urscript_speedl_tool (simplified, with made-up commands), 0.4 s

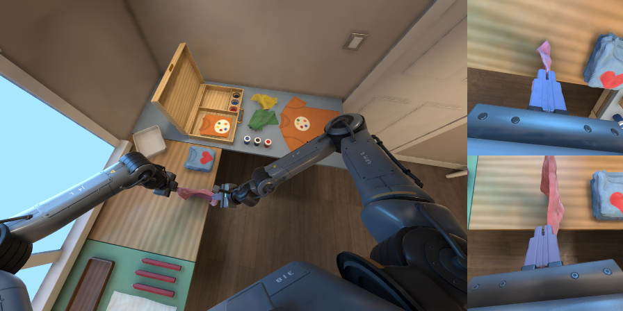R -81 729 110, -64 77 8, 3 -7 100, 2. L -278 725 146, 0 100 0, 19 0 98, 2. Base. Head -25 67. Camera 965, 0 92 40, 100 0 0

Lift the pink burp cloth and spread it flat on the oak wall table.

right: speedl(in_tool([-0.031, -0.080, 0.045, -0.06, -0.01, -0.06]), a=5)
right: rq_move(255)
left: speedl(in_tool([-0.007, -0.076, 0.060, -0.10, 0.00, 0.00]), a=5)
left: rq_move(255)
set_base([0.000, 0.000, 0.000])
set_head([0.00, 0.00])
